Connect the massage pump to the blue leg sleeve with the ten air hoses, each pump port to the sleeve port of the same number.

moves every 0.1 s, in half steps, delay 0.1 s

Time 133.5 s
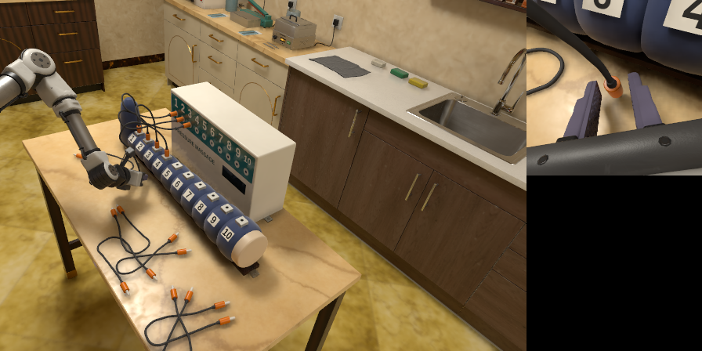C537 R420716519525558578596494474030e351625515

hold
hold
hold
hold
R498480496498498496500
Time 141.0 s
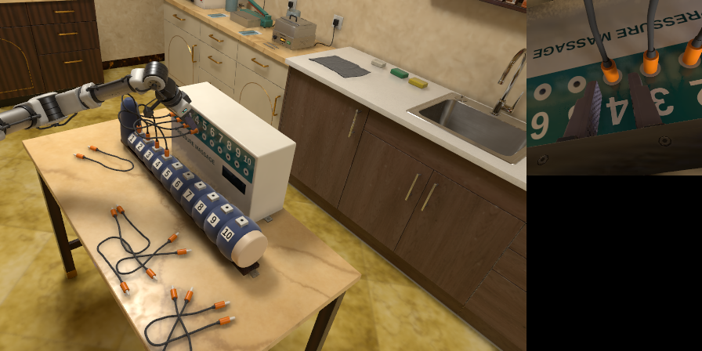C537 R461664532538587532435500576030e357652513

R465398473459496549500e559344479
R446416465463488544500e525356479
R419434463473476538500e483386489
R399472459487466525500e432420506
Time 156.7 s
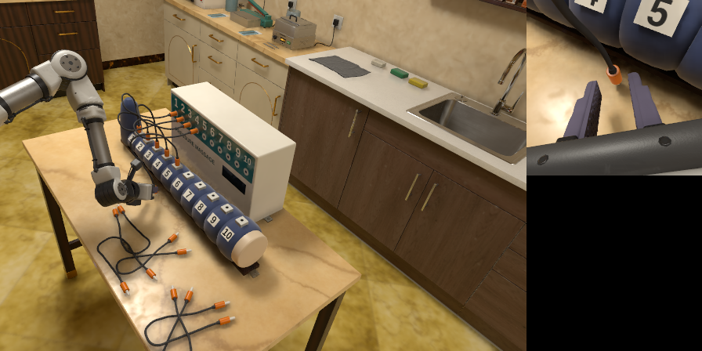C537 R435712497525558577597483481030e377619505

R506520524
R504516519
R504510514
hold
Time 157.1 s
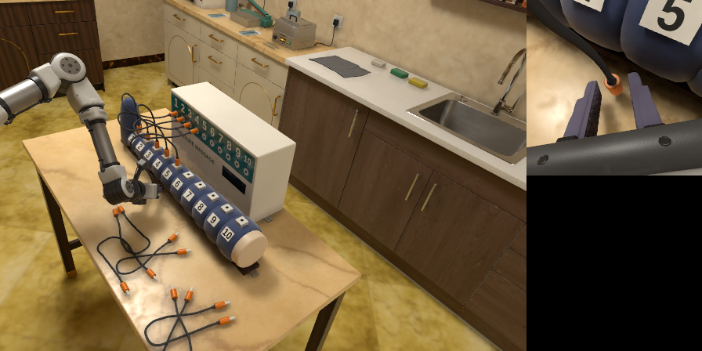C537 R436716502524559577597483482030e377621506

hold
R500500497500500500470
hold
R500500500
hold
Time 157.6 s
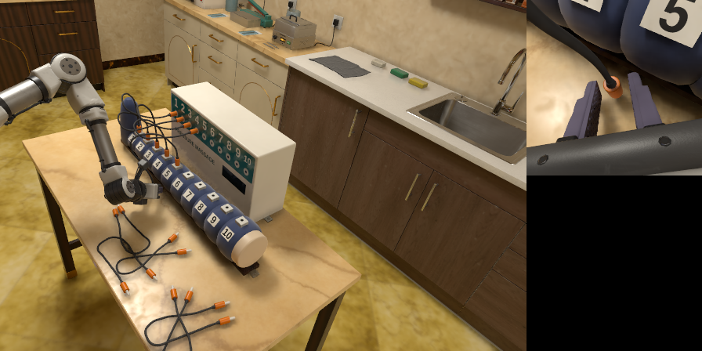C537 R437717502525559577597483482030e377621506

hold
hold
hold
hold
R498482496497496495500
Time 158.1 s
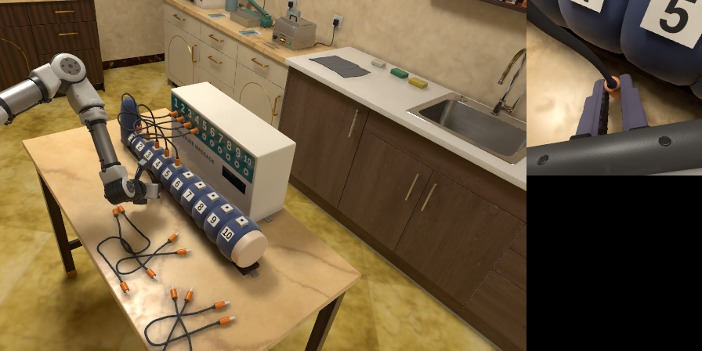C537 R436717502525559577597483482014e377621506

R495460490493492489500
R493438486488486474500
R493428484481476460500e447468516
R493428484474468450500e438478518
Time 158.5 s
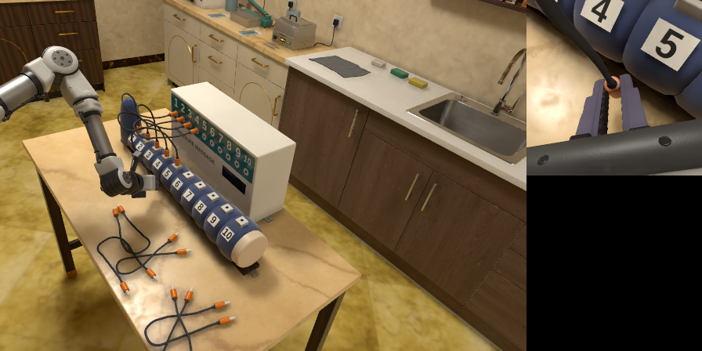C537 R435705500527561574594465494014e369616508

R494436485471464444500
R493446486468460442500
R495448488467458440500
R496450489465458442500
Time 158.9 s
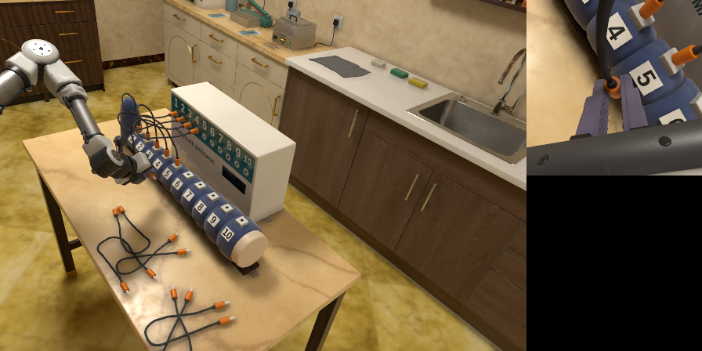C537 R434693497533566568569434530014e354618513

R496452489465458445500e439536517
R496452489464458446500e446538512
R498452490461456447500e447546510
R501452493461454447500e453552510
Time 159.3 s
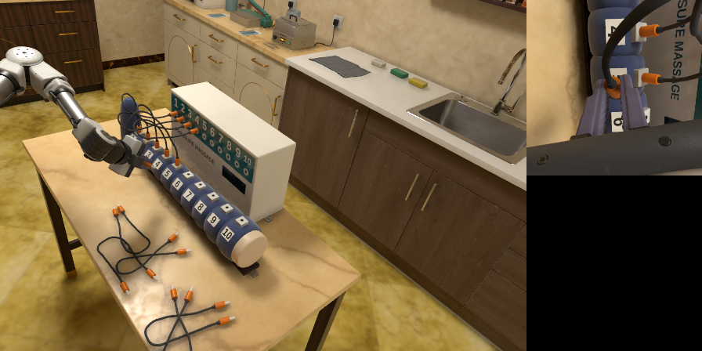C537 R433683495538568562532427561013e345624516

R502452494460454448500e461556506
R508450496458454451500e475556502
R512450502456454453500e483558499
R518450510456454455500e491558498
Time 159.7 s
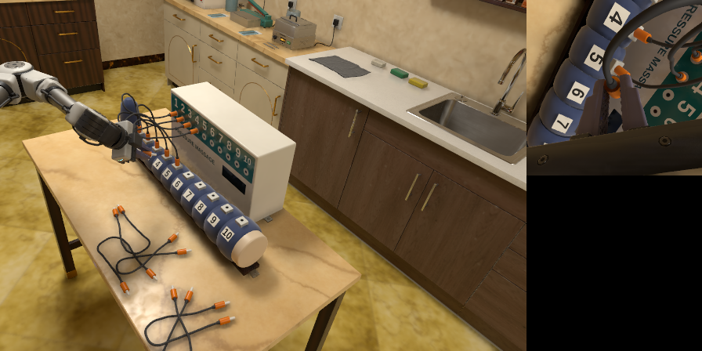C537 R434673494545571554483447583013e337635517

R530448520458454457500e504548498
R550452540461458462500e521538497
R567462557465464468500e532530496
R577484567472472477500e534522497
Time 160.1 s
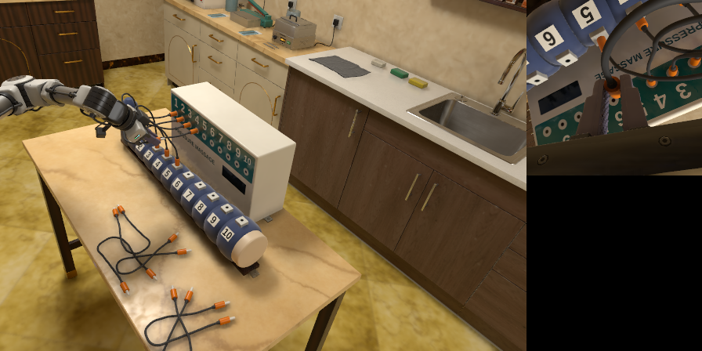C537 R442662500550573547446484582014e337645516

R574512568482482485500
R565536560492490491500
R554552551498496496500
R540552539
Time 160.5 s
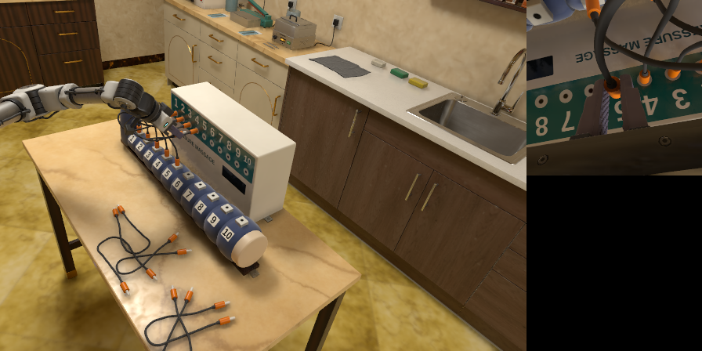C537 R458667514551574544435500576014e346652515

R529544527
R517526514e504506498
hold
hold
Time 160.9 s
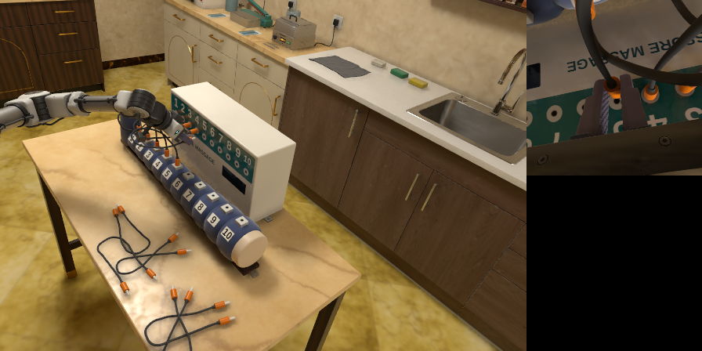C537 R462673518551574544435500576014e347655514

hold
hold
hold
R516500509499500502500
R532500514
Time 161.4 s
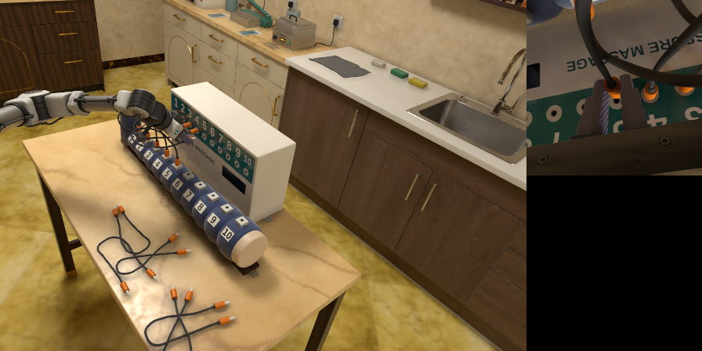C537 R462673518551574544435500576014e348654514

R533502517497500500500
R522502514
R514500512
R512500510
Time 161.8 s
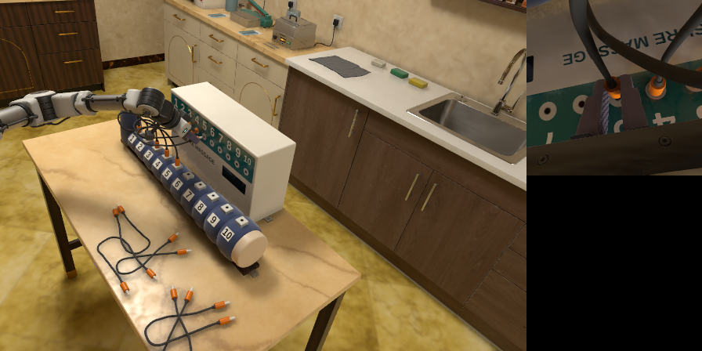C537 R467673521551574543435501576014e352654513

R514500512
R514500512
R514500514503500500500e510490501
R517502517
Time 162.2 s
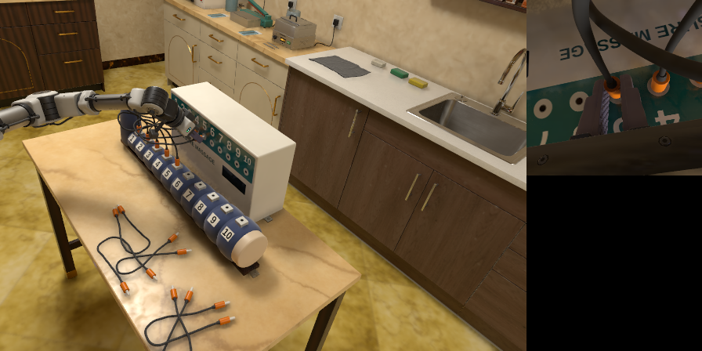C537 R470673523551575543435501576014e355653513

R517502517503500497500
R522502521
R526502525504500495500
R528502526
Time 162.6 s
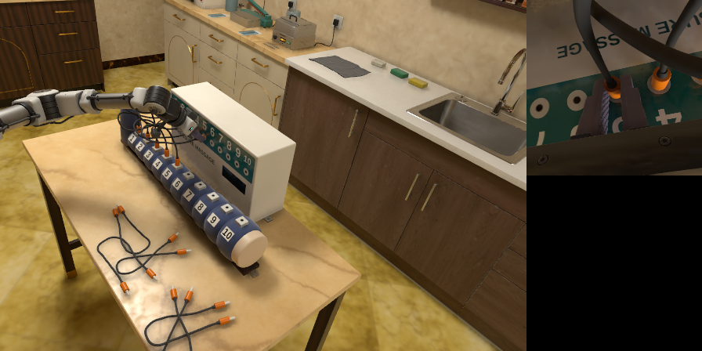C537 R472673524551575542436500577014e356652513

hold
hold
R516502516
R508502509502498494500
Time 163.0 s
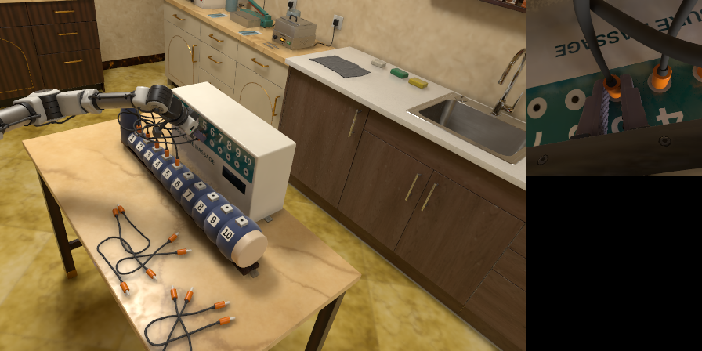C537 R472673525550576542436500577014e356652513

R500500503
R496500499501498498500
hold
R497500497
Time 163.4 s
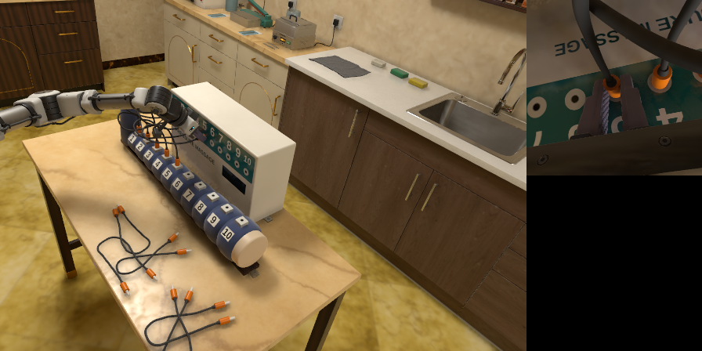C537 R472673525551574543436500577014e355653513

hold
hold
R500500500500500500500
hold
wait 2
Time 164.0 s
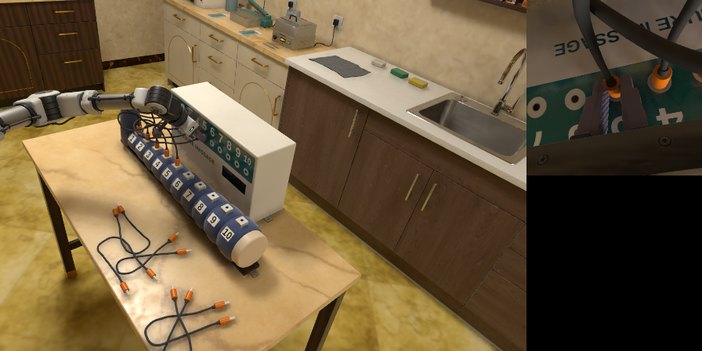C537 R472673525552574543436500577014e355653513

R498500499500500500516
hold
hold
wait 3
R496492499496498505500
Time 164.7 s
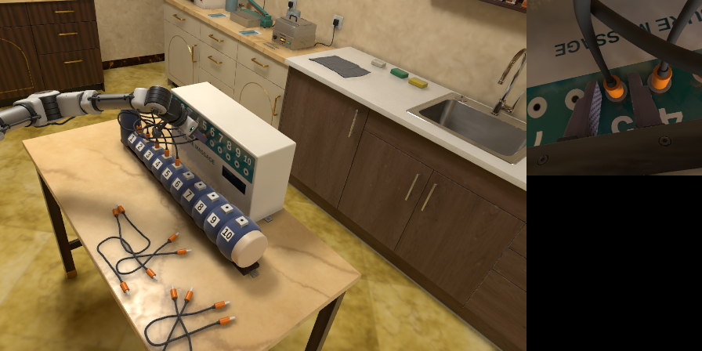C537 R472673525551574543436500577030e355653513

R488470493487498515500
R480444486476498529500
R476420482466500540500
R474408478460500547500
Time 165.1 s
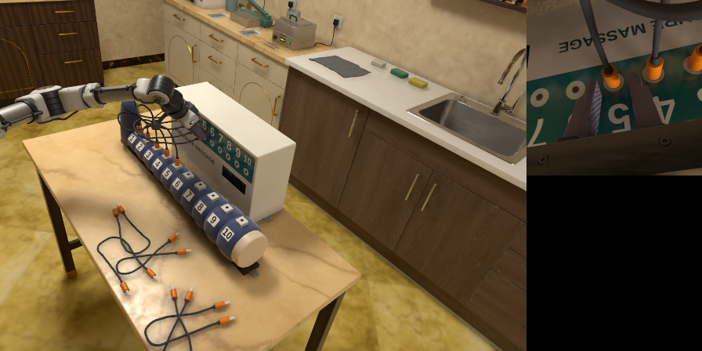C537 R469665523540585534435500576030e363643513

R471402476457500550500e573380473
R466406466460500547500e554366467
R452418452466498537500e525380474
R438444437475498526500e481408489
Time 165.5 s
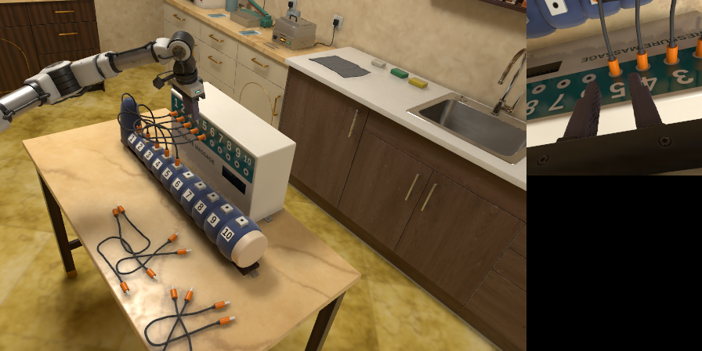C537 R463648518511599510436500577030e373624508

R425484424491498511500e431432510
R417514412500498500500e404464524
R415530405505498494500e406490525
R418534405506498492500
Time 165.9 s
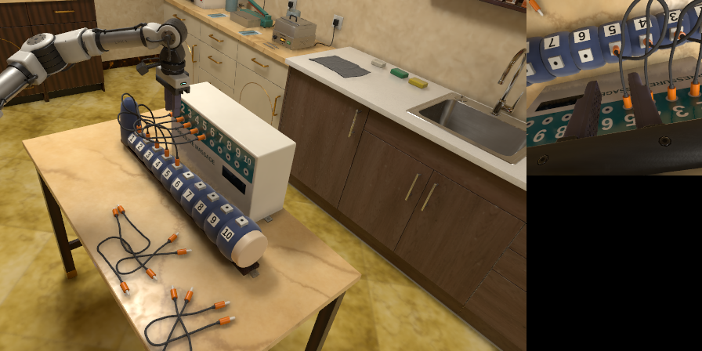C537 R449642502500600501435500576030e362609509

R422546406506498492500
R428556408505498491500e440520515
R437570410505498491500e454520511
R444584414504498493500e468524510
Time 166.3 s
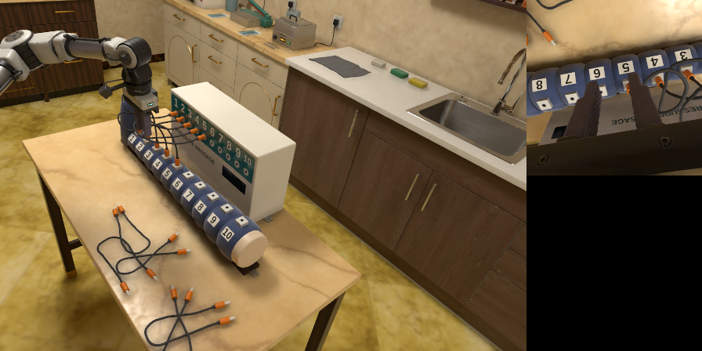C537 R433651483506600506434499575030e347611513

R453594419504498493500
R463598427504500493500
R473600430505500494500
R481602432505500494486
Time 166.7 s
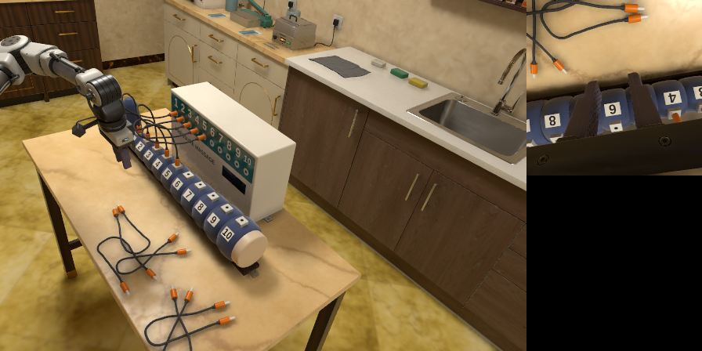C537 R423669467511599510433500574030e343616514

R485602435505498494500e547532500
R482602438504498493500e549534497
R477606441504500493500e556544492
R470604449505500494500e552552494
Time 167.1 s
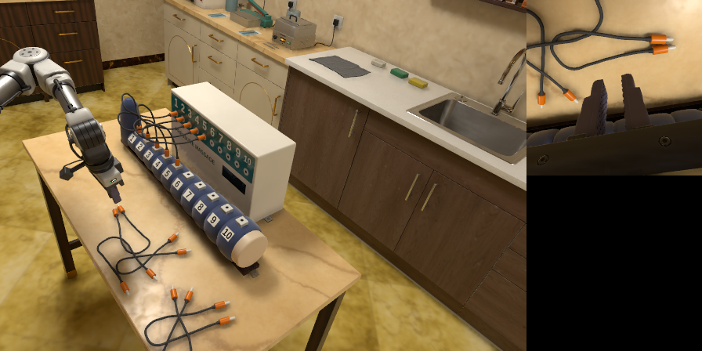C537 R419691453515598514432500573016e353624514

R467590467e531546497
R476558488e508532499
R488524498
hold
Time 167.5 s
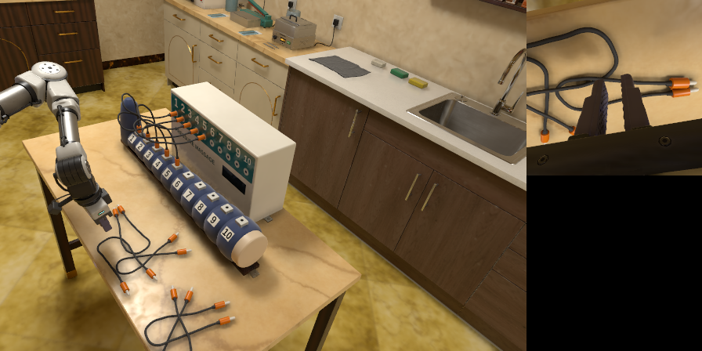C537 R413710446517597516431500573016e360633514

hold
hold
hold
R502500501
hold
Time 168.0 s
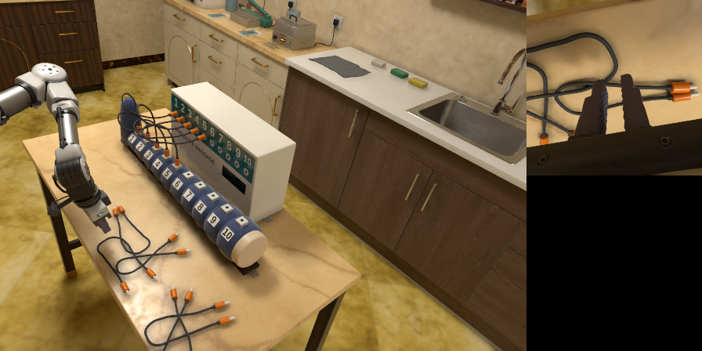C537 R413710446517597516431500573016e360633514

R502498501
hold
hold
hold
R502516504495500506500
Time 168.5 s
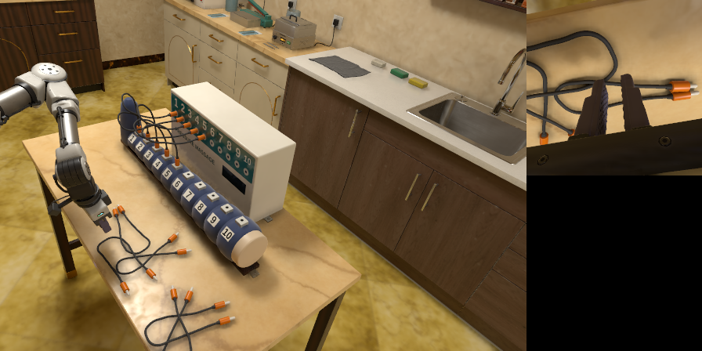C537 R413710446517597516431500573016e360633514

R502532507488500511500
R504540508487500512500
R502536507488500511500
R502532504494500508500
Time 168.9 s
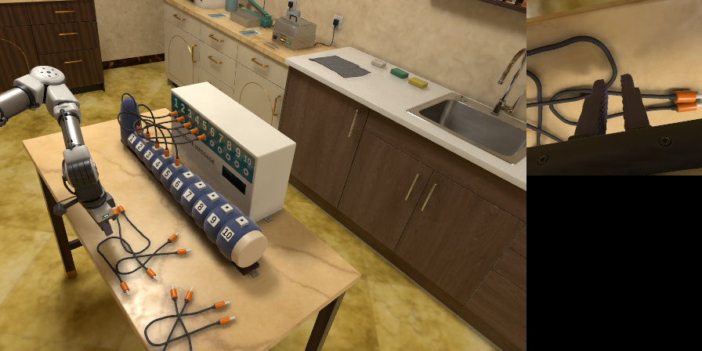C537 R413715448511599510431500573016e357636514

R502528504
R503524503499500502500
R502520501
R500512500
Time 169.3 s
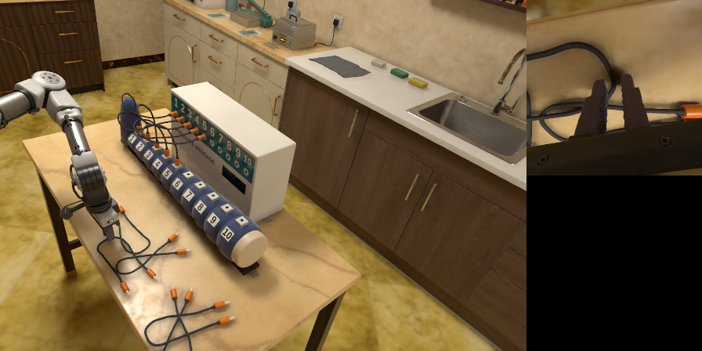C537 R414721448508599507431500573016e357640514

R500506500
hold
R500502500500500500484
hold
hold
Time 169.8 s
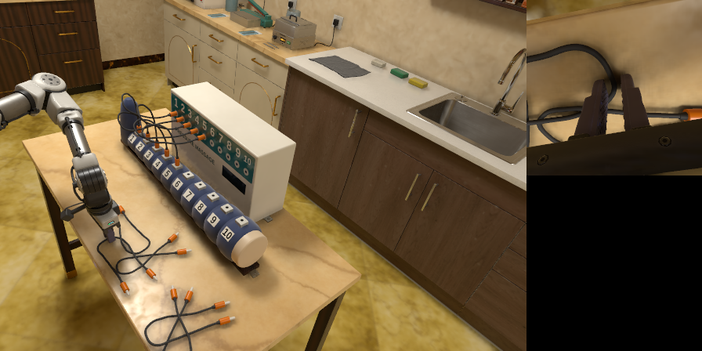C537 R414722448508599507431500573016e357641514

hold
hold
hold
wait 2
R502488504e502484501
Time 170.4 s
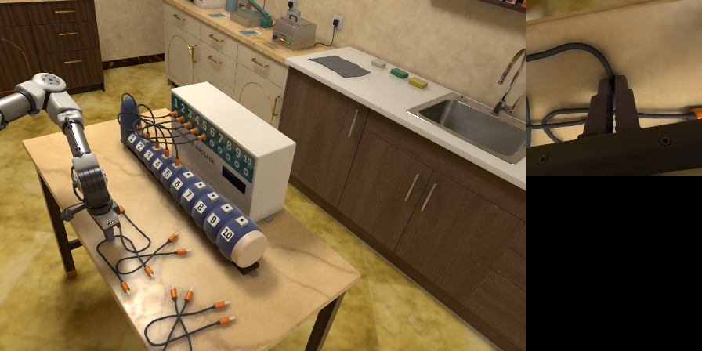C537 R414722448508599507431501573004e357641514

R503472505
R508456506
R510444506
R512440507
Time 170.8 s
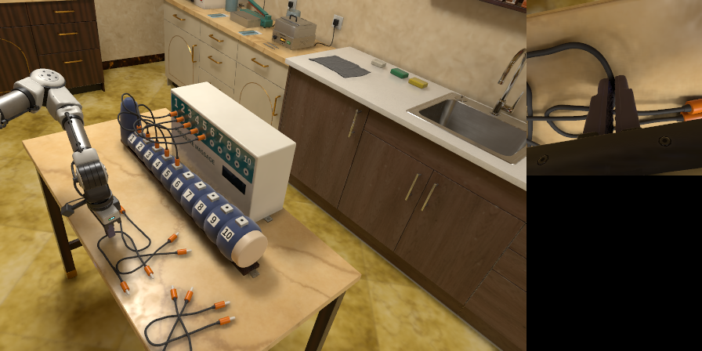C537 R415716449508599507432500573004e356636515

R515438507
R519438505e501462498
R523436504e510460495
R528434500e511464496
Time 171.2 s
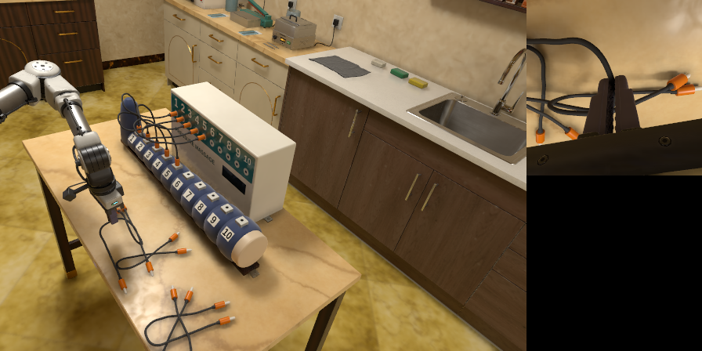C537 R418703450508599507432500573004e356628514

R531432500e518470491
R531434497e518470491
R533432499e519466490
R533432499e520468488
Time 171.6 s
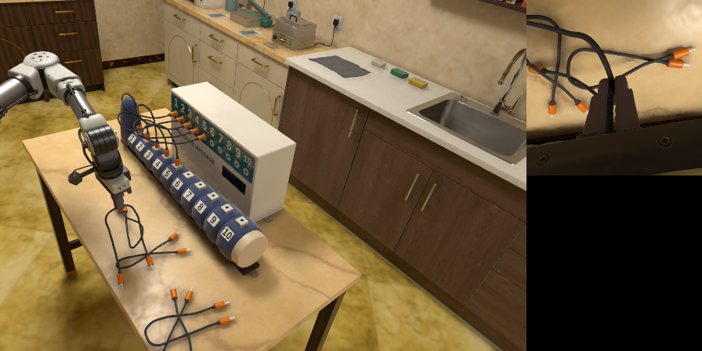C537 R425688450508599507432500573004e360622513

R531430500e517468489
R527428502e512466489
R521424502500498500500e509466489
R517422504e503462490
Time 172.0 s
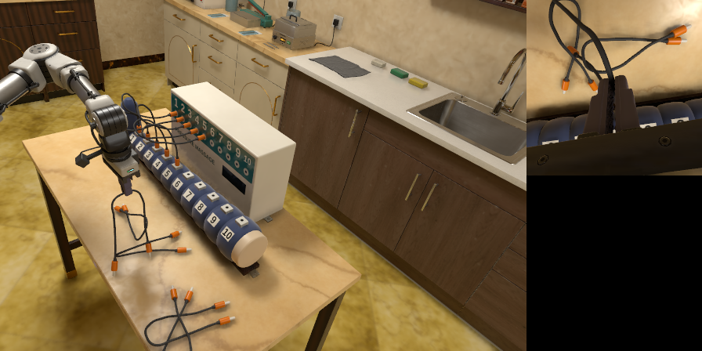C537 R431673450508599507432500573004e363615510

R513420506
R508418506
R505418507
R502430507
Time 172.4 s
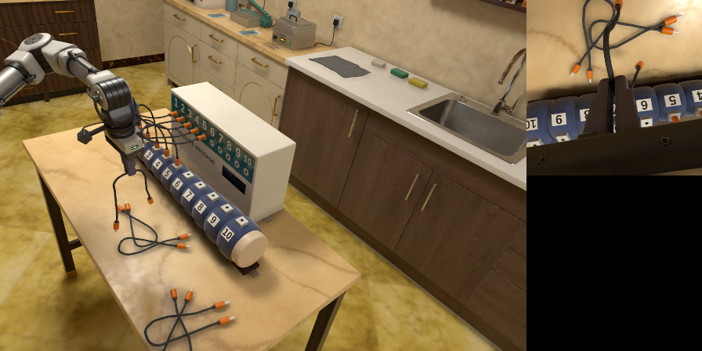C537 R433658451508599507431500573004e363609509

R502446507
R502470504
hold
hold
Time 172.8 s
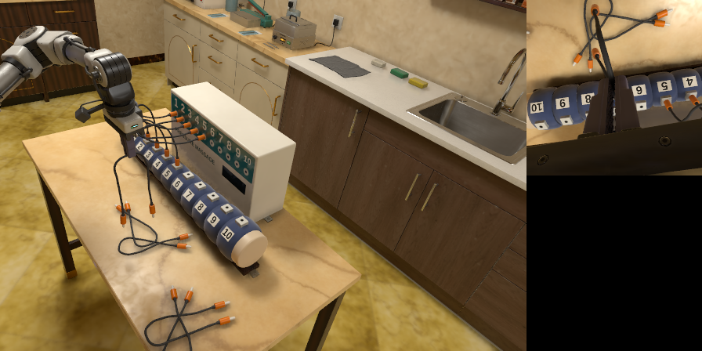C537 R433647452508599507431500573004e362605507

R500500500
hold
hold
hold
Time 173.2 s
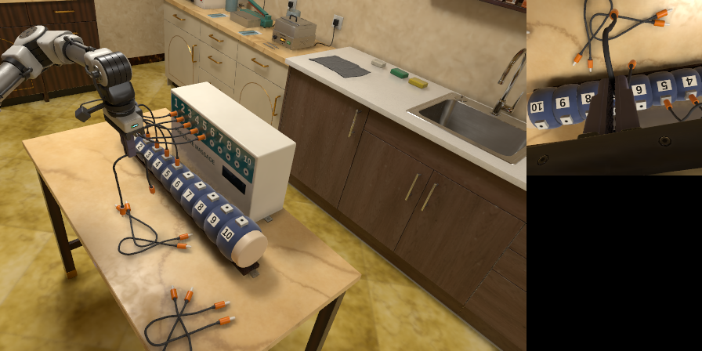C537 R433647452508599507431500573004e362605507

hold
hold
hold
hold
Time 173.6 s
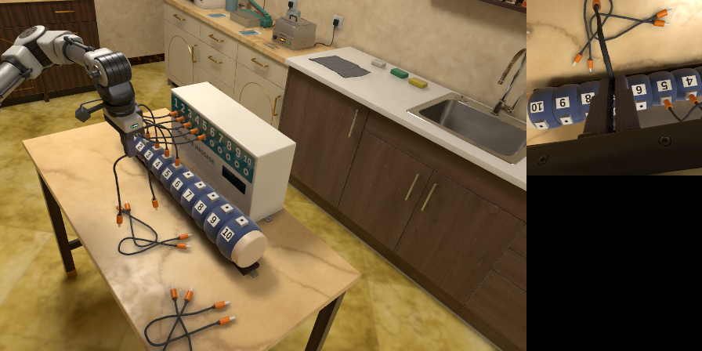C537 R433647452508599507431500573004e362605507

hold
hold
hold
hold
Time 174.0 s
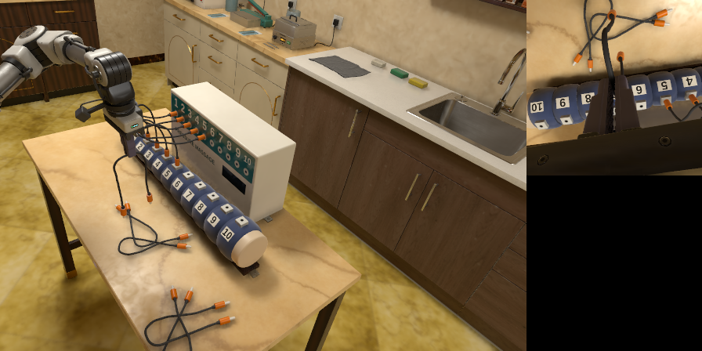C537 R433647452508599507431500573004e362605507

hold
hold
hold
hold
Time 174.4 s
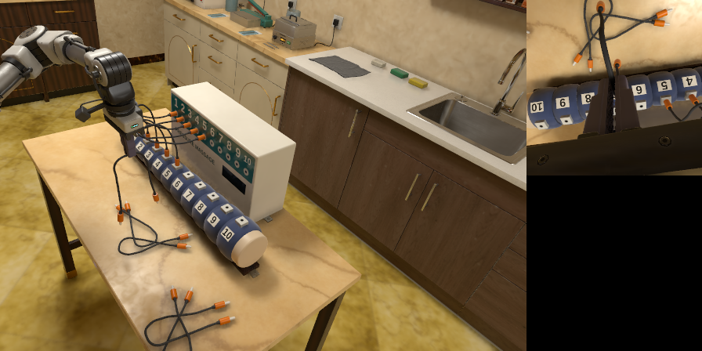C537 R433647452508599507431500573004e362605507

hold
hold
hold
hold
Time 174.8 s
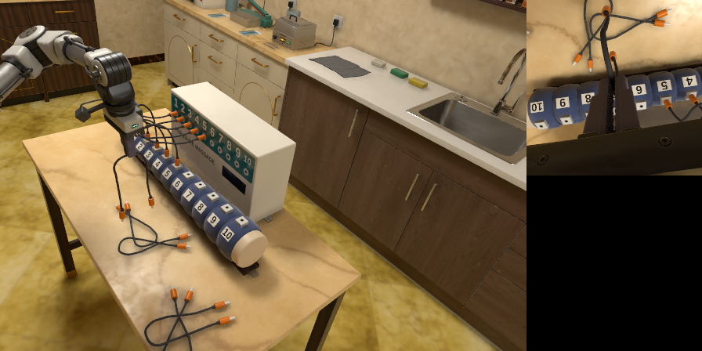C537 R433647452508599507431500573004e362605507

hold
hold
hold
hold
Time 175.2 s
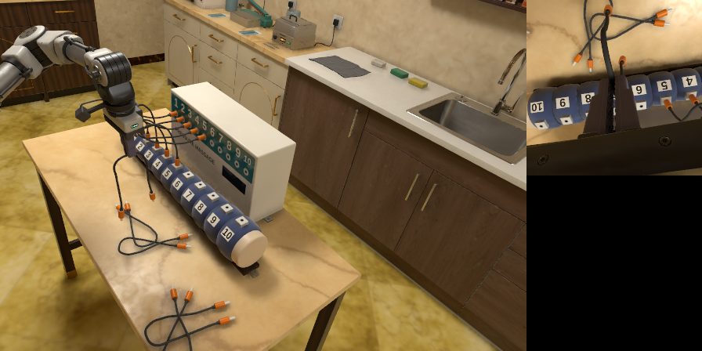C537 R433647452508599507431500573004e362605507

hold
hold
hold
hold
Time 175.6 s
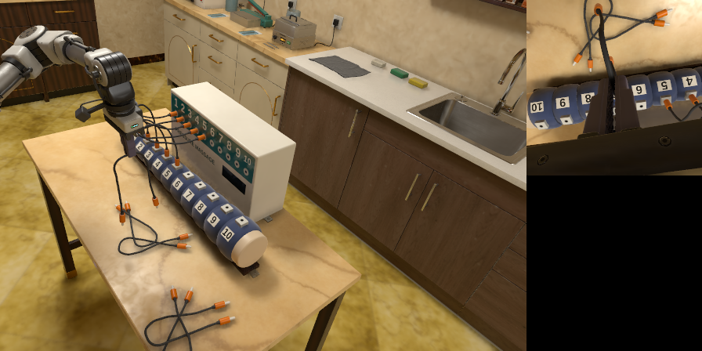C537 R433647452508599507431500573004e362605507

hold
hold
hold
hold
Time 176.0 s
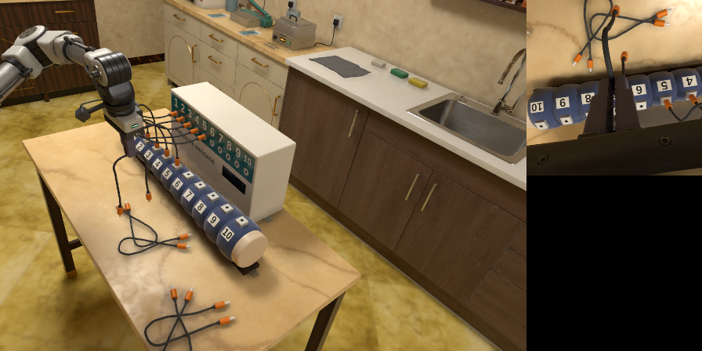C537 R433647452508599507431500573004e362605507

hold
hold
hold
hold
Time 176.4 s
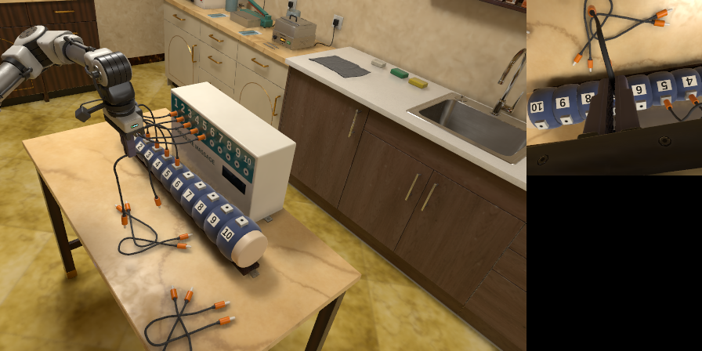C537 R433647452508599507431500573004e362605507

hold
hold
hold
hold
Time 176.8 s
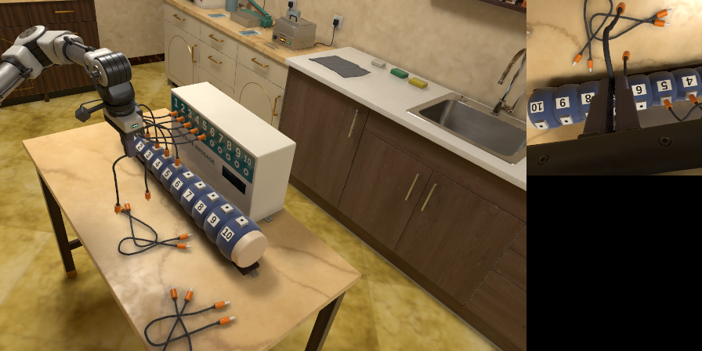C537 R433647452508599507431500573004e362605507

hold
hold
hold
hold
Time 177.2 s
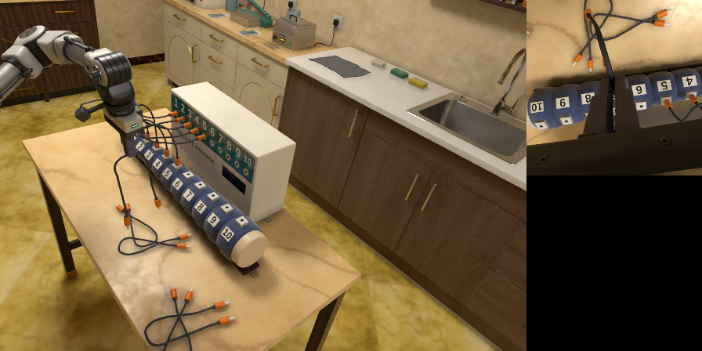C537 R433647452508599507431500573004e362605507

hold
hold
hold
hold
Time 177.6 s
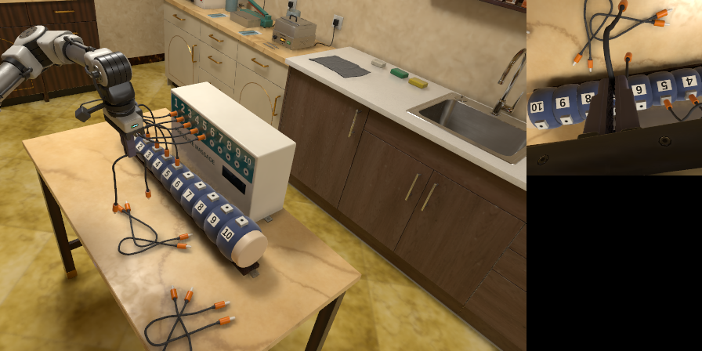C537 R433647452508599507431500573004e362605507

hold
hold
hold
hold
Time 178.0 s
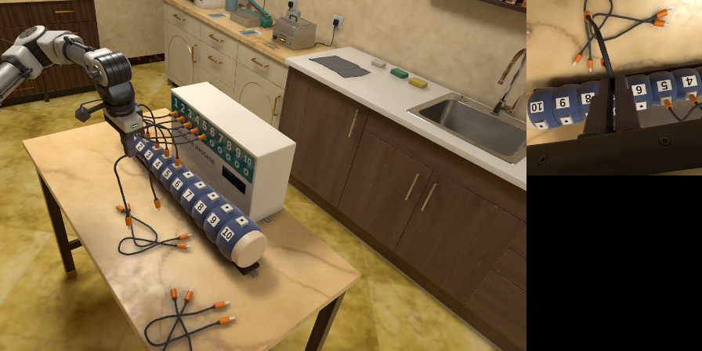C537 R433647452508599507431500573004e362605507

hold
R483506517
R466512537e448512519
R448518558e424522525
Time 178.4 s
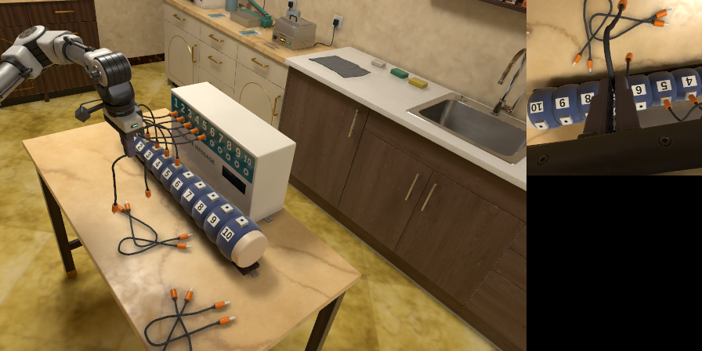C537 R431648455508599507431500573004e357606509

R438522568e410530526
R432526571e401538524
R432526571e398534516
R432524574499500502500e388506500
